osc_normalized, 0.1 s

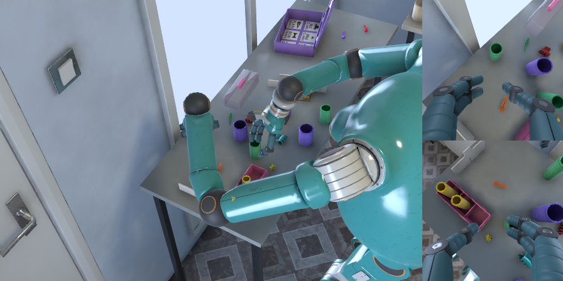R 399 87 108, 24 32 -92, 81 -58 1, 47, tips 0 -33 146, 12 32 147, -12 31 147. L 570 168 128, 33 -26 -91, -62 -79 1, 31, tips 0 25 145, 12 -24 147, -12 -23 147. Base. Camera -320 936 1396, 49 -45 -75, -74 -67 -9

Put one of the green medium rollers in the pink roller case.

[0.045, -0.141, 0.003, 0.001, 0.002, -0.049, 0.20, 0.000, 0.000, 0.000, 0.000, 0.000, 0.000, 0.000, 0.000, 0.000, -0.032, -0.027, -0.003, 0.000, 0.000, 0.000, 0.36, 0.000, 0.015, 0.000, 0.000, -0.015, 0.000, 0.000, -0.015, 0.000, 0.000, 0.000, 0.000]
